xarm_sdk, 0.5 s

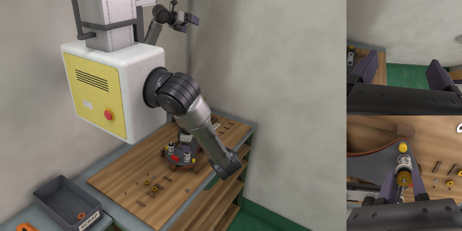R 360 -46 151, 0 0 -100, -93 -37 0, 29. L 624 129 691, 82 -42 -39, -20 -85 49, 94. Base. Camera -518 -653 972, 68 53 -51, 61 -79 -1
right.set_servo_cartesian([360.2, -46.3, 150.6, 179.9, 0.1, -68.0])
right.set_gripper_position(260)
left.set_servo_cartesian([623.6, 128.6, 690.7, 128.2, -51.3, 31.3])
left.set_gripper_position(850)
base.move(0.0, 0.0, 0.0)

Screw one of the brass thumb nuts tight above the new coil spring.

right.set_servo_cartesian([360.3, -46.5, 150.8, 180.0, 0.1, -70.0])
right.set_gripper_position(395)
left.set_servo_cartesian([623.8, 128.3, 690.7, 128.1, -51.3, 31.4])
